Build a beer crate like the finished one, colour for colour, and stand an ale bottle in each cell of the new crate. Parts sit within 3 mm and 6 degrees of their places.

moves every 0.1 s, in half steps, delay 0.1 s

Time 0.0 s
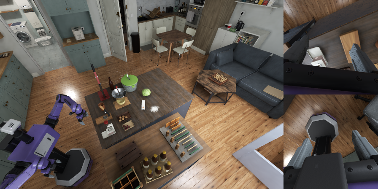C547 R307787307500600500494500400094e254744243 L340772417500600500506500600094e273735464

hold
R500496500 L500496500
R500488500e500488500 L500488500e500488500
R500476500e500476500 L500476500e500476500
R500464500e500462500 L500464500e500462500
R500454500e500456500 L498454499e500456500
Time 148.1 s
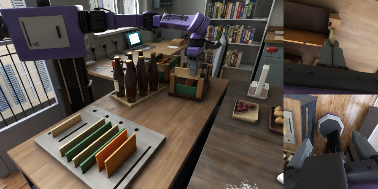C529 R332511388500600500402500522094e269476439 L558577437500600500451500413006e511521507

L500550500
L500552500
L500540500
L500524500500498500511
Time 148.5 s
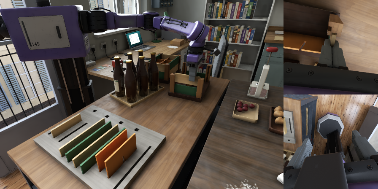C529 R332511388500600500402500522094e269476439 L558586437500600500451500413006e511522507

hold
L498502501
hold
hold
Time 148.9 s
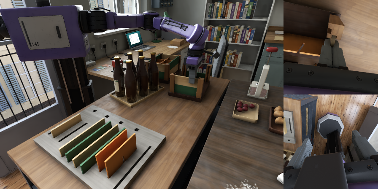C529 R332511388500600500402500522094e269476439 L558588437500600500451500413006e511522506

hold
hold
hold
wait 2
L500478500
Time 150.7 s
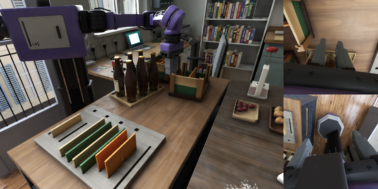C529 R332511388500600500402500522094e269476439 L527569423501600500423501437024e512521506

L386526450499538503500
L387526449499538503500
L387526449500540500500
L387526449500540500500
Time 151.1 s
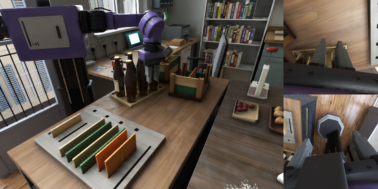C529 R332511388500600500402500522094e269476439 L506574414500600500409501458024e513520497

L387524449498538501500
L386524450499538503500
L388524450499538503500
L388524450498538501500e488498402
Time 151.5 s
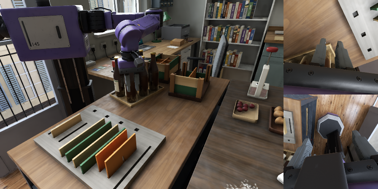C529 R332511388500600500402500522094e269476439 L485579404501600500402501482024e514518482

L387524449498538501500e480502397
L387524449498538501500e471504394
L387524449499538503500e463506392
L387524449498538501500e456506396
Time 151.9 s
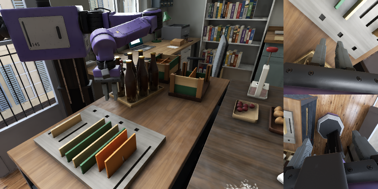C529 R332510388500600500402500522094e269476439 L463584395500600501400500507024e511517463

L387524449498538501500e443512397
L387524449498540501500e440512403
L387524449498540501500e430516407
L389524448498538501500e425518414
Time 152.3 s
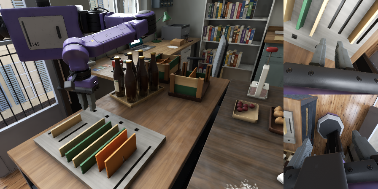C529 R332511388500600500402500522094e269476439 L442588385500600501405500532024e501519443

L393522450498536501500e420520422
L411518458498530501500e432518441
L435514469498522501500e447514459
L466508483498512501500e472510480
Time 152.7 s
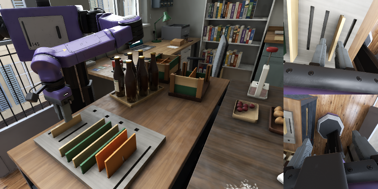C529 R332511388500600500402500522094e269476439 L423593376500600501415500553024e487522428

L487502494
hold
L502498499
hold
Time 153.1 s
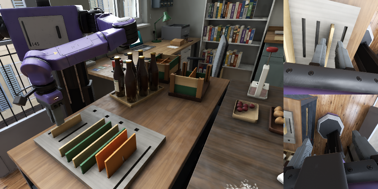C529 R332511388500600500402500522094e269476439 L418594375500600500418500558024e483524426

hold
hold
L502518499
L502536499
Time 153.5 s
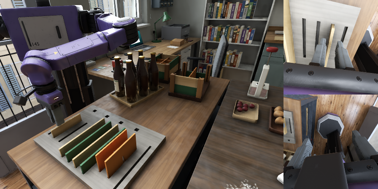C529 R332511388500600500402500522094e269476439 L418594374500600500418500558024e483524426

L500548500
L500546500
L500532500
L500516500
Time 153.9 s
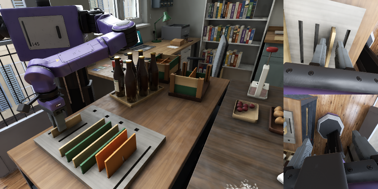C529 R332511388500600500402500522094e269476439 L418601374500600500418500557024e482527425

hold
L500500500
L500500500500500500476
hold
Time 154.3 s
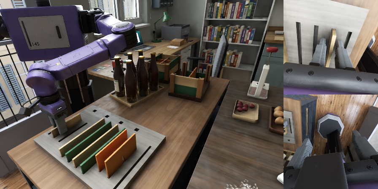C529 R332511388500600500402500522094e269476439 L418603374500600500418500558024e482528425

hold
hold
L500496500
L500478500e503494501
L500454500e505484501
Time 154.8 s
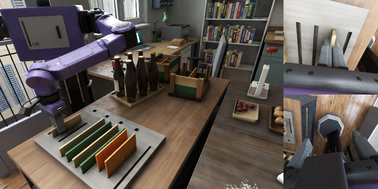C529 R332511388500600500402500522094e269476439 L418603374500600500418500558006e482528425

L503420501e512466504
L508396502500498500500e515446505
L531390509500492500500e532446518
L560406518502484499500
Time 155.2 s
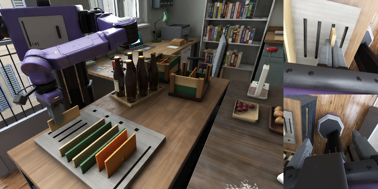C529 R332511388500600500402500522094e269476439 L419590374500600499418500557006e484522426

L592436524502478499500
L612466531503472501500
L622484536503470501500
L624490540502470499500e571502590
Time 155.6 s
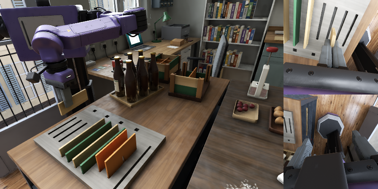C529 R332511388500600500402500522094e269476439 L433577378500600499411500546006e495514435

L622490543502470499500
L621492546502470499500
L619492547502468499500
L619492550502468499500
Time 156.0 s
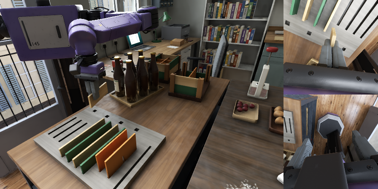C529 R332511388500600500402500522094e269475439 L456574386499600500404499528006e507514453

L618490553502470499500
L619492554502470499500
L616490557502470499500
L608492556502470499500
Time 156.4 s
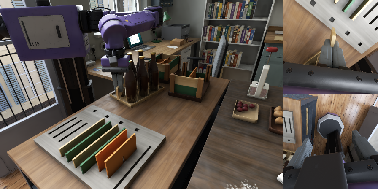C529 R332511388500600500402500522094e269475439 L478573395499600500400499509006e513515471

L573494540502480499500
L535500519
hold
hold
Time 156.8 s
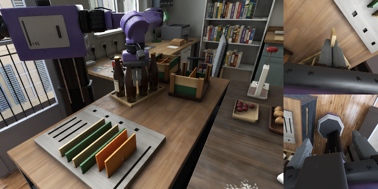C529 R332510388500600500402500522094e269475439 L492571403499600500400499495006e514517484

hold
L540496525500488500500
L581492549498478501500
L607488566498470501500
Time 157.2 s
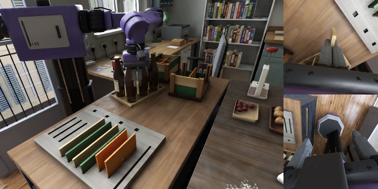C529 R331511387500600500402500522094e269475439 L494572403500600501400500493006e514517485

L609490570500470500500
L608490571502470499500
L603490571502470499500
L600490573501470497500
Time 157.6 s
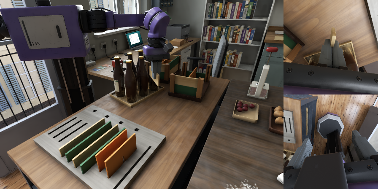C529 R332510388500600500402500522094e269475439 L514570416499600500403499474006e513520500

L600490577501470497500e484506554
L601490579502470499500e483502550
L601490582502468499500
L596490582502468499500
